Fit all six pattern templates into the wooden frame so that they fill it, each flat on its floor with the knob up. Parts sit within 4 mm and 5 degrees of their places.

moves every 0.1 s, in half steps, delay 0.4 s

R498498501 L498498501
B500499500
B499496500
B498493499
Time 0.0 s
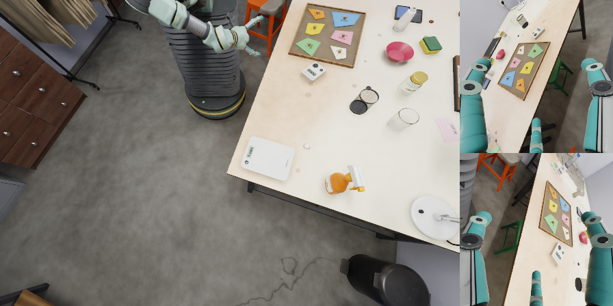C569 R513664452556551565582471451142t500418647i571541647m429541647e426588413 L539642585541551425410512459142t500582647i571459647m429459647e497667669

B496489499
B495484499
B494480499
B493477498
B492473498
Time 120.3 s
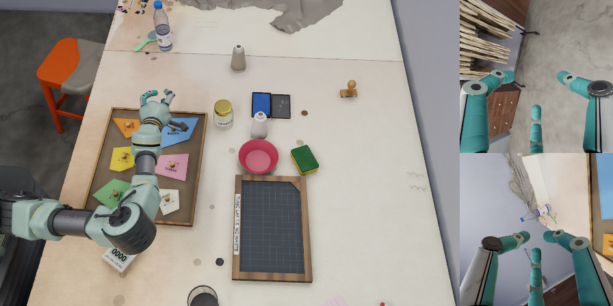C558 R441751461494530595422558477025t500480647i518511646m482510646e446713337 L176774451428561534565540565073t500545646i539478646m461478646e258791450

R339540422446436499500e493474553
R367554413439444490500e495476553
R396564406434452481500e496478555
R426568405431462473500e496482557
R456570408432474465500e496484555
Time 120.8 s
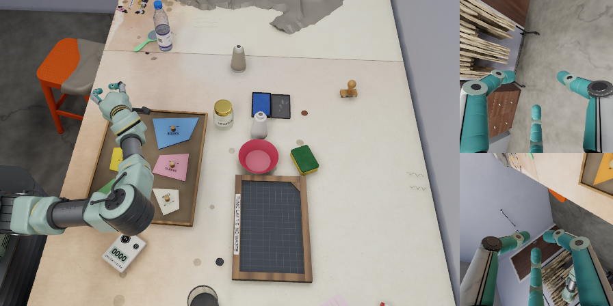C558 R401749456447540575438542434025t500480647i518511646m482510646e445708346 L176774451428561534565540565073t500545646i539478646m461478646e258791450

R481568415435484458500e496486555
R504562425443494452500e494488555
R522554437448502447500e494488555
R535546448456510444500e493490553
R544536461464516441500e491490553
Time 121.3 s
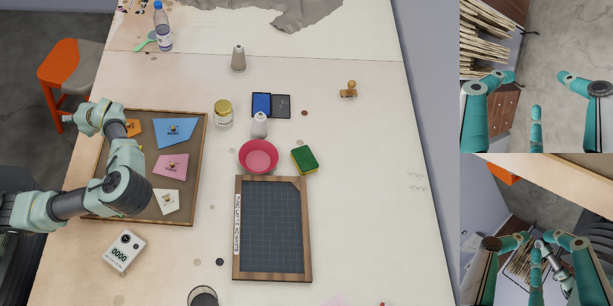C558 R383763438439572534463512408025t500480647i518511646m482510646e444704355 L176774451428561534565540565073t500545646i539478646m461478646e258790450

R552526473474520442500e491494549
R553516485482524444500e491494547
R552508495489528447500e493496545
R550500501495530450500e492496543
R547494505501530454500e494498539
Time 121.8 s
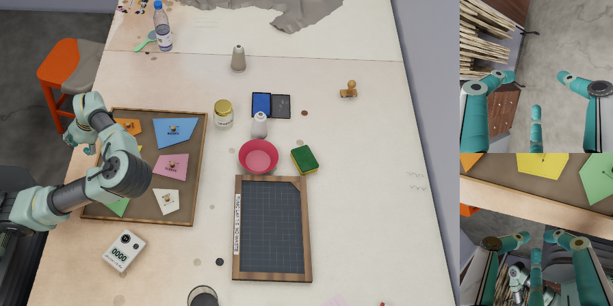C558 R390774426473596507460495409025t500480647i518511646m482510646e443703364 L176774451429561534565540565073t500545646i539478646m461478646e259790450

R541490510506528459500e493498535
R535488512508528463500e495498533
R531486513509526469500e495500531
R525486513511524473500e495502529
R521486512512520479500e496502522
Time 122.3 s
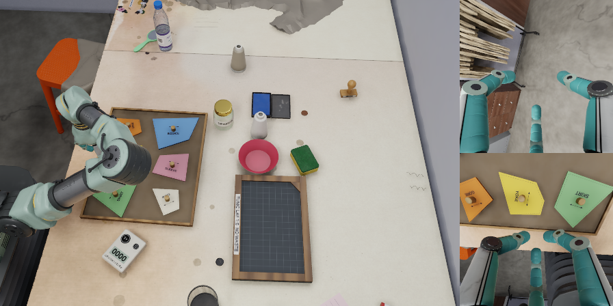C558 R400775426503600504445505417025t500480647i518511646m482510646e442702371 L176774451429561534565540565073t500545646i539478646m461478646e258790450

R517488510510516483500e496502519
R513490507509514487500e497500514
R509492505507510491500e497500512
Re497500510
R500494500
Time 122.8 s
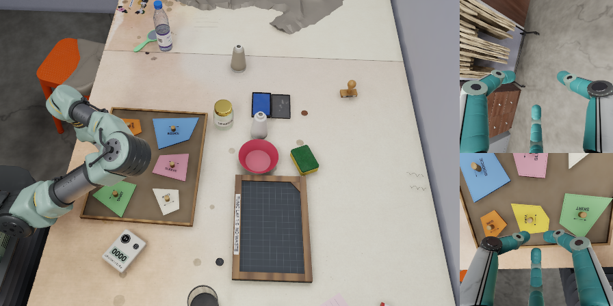C558 R406773429523597508434521428025t500480647i518511646m482510646e442703375 L176774451429561534565540565073t500545646i539478646m461478646e258790450

hold
R500496498500500498500
hold
R500498498
hold
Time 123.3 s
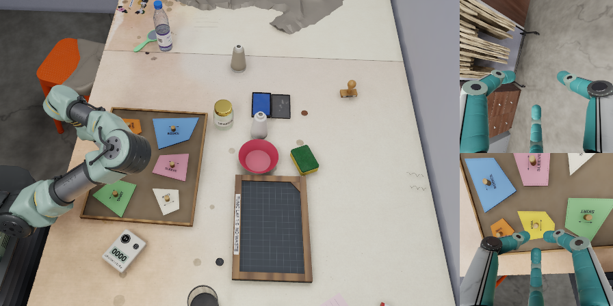C558 R408772430528595510432527432025t500480647i518511646m482510646e442703376 L176774451429561534565540565073t500545646i539478646m461478646e258790450

R498498500496500500500
R500498504486502503500
R503500510473504507500
R508508515457506510500
R510524521443508514500
R513548525431510515500e459508613
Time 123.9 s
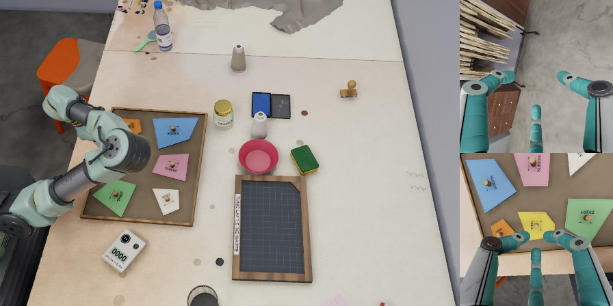C558 R408772430529595509432527432025t500480647i518511646m482510646e441702377 L176774451429561534565540565073t500545646i539478646m461478646e259790450

R513572527429510517500e457528629
R511590525437508514500e461546629
R510594519451506511500
R507582511465504508500
R505564506478502504500
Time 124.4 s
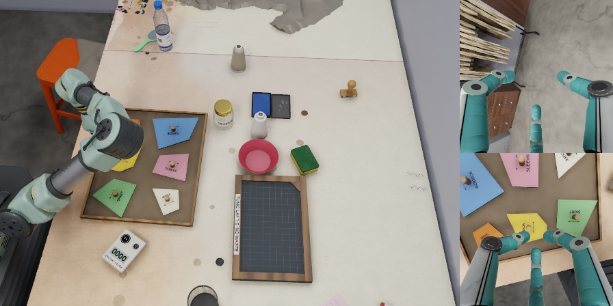C558 R410776433521595477428499431025t500480647i518511646m482510646e435701393 L176774451429561534565540565073t500545646i539478646m461478646e259790450

hold
R500518498
hold
hold
hold
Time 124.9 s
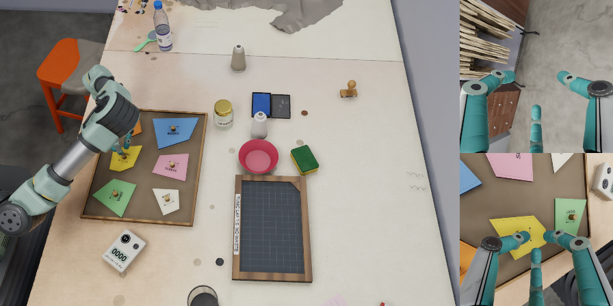C558 R411792435513585449426474438025t500480647i518511646m482510646e430709409 L176774451429561534565540565073t500545646i539478646m461478646e258790451

R500510498
R500522500
R498532498
R498534500
R498528498
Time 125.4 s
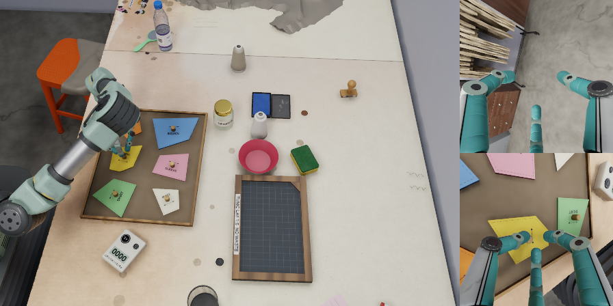C558 R411794435513585448426474438025t500480647i518511646m482510646e430710409 L176774451429561534565540565073t500545646i539478646m461478646e258790450

R500520498
R500510498
hold
hold
hold
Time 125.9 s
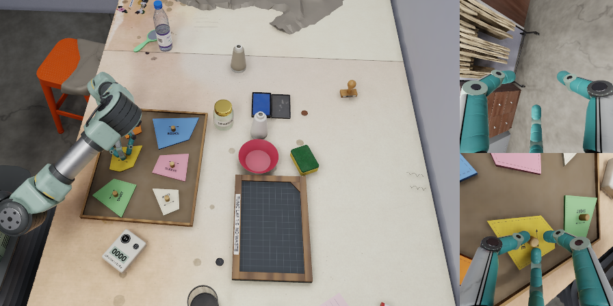C558 R411800435513585448426474438025t500480647i518511646m482510646e431714412 L176774451429561534565540565073t500545646i539478646m461478646e258790450

Rt500504500i496498500m504498500
hold
Rt500504500i496498500
Rt500504500i496497500m504498500
Rt500499500i496497500
Ri496497500m499500500
Rt500498500i496498500
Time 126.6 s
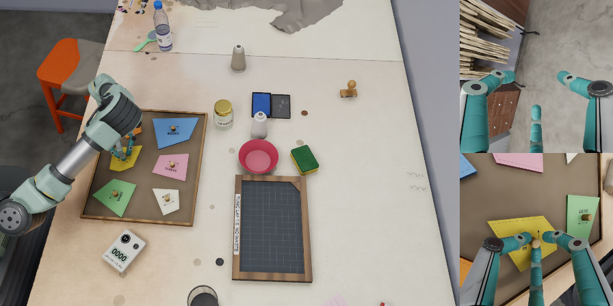C558 R411801435513585449426474438018t500484646i515509646m485509646e431714412 L176774451429561534565540565073t500545646i539478646m461478646e258790450

Rt500504499i496498498m505497498
Rt500507498i492496495m510494496
Ri493496495m509495496
R500486498t500506497i492496495
R500466498
R512440495500496500500m509495496
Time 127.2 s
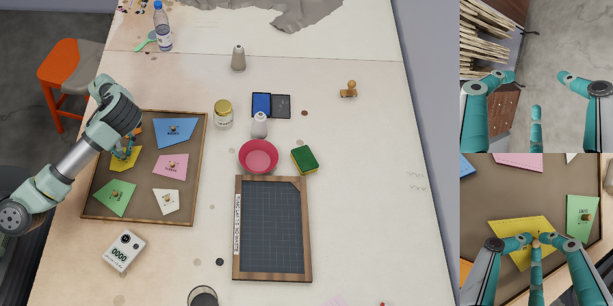C558 R411801435513585448426474438013t500485646i511506647m486508646e431714412 L176774451429561534565540565073t500545646i539478646m461478646e258790450

R527420489500490500500e501456466
R556416480500478500500
R588428471500466500500
R613450464500454500500
R628470459498448500500m510494495
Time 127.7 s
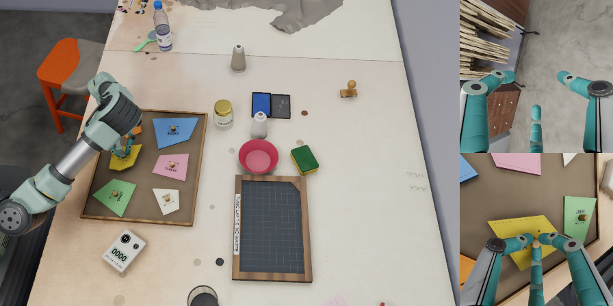C558 R412796435513585449427474437012t500486646i511506646m487508646e431710409 L176774451429561534565540565073t500545646i539478646m461478646e258790450

R638482458498444500500t500507497i491495495m511494494
R642490455500442498500t500508496i489494494m512493493e536496418
R644494455500442498500t500509496e539502412
R644496455500442498500e539508408
R644498455500442498500i489495494
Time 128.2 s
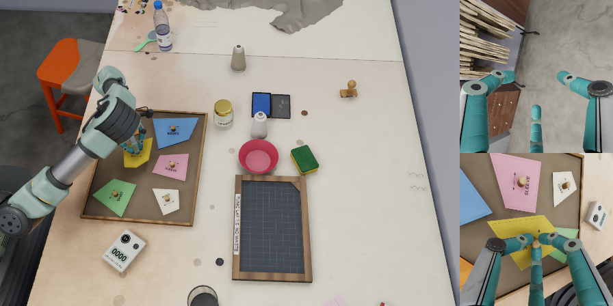C558 R431785430525585454445473421012t500486646i511506646m487507647e435703395 L176774451429561534565540565073t500545646i539478646m461478646e258790450

R644498455500442498500
R644498455500440498500
R644496455500440498500
R644496455500442498500
R644496453500442498500
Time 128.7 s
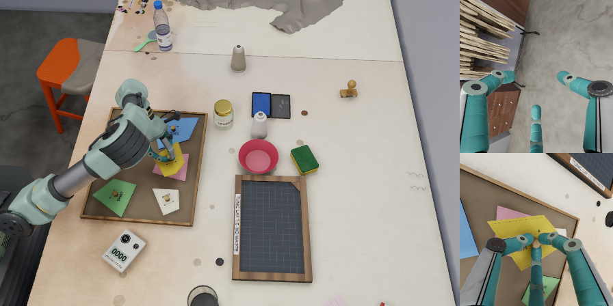C558 R459785422540585466477474406011t500486646i511506646m488507646e442704376 L176774451428561534565540565073t500545646i539478646m461478646e258790450

R644496453500442498500
R644498453500442498500
R646496455500442498500
R646498455500442498500
R642496455500442496500
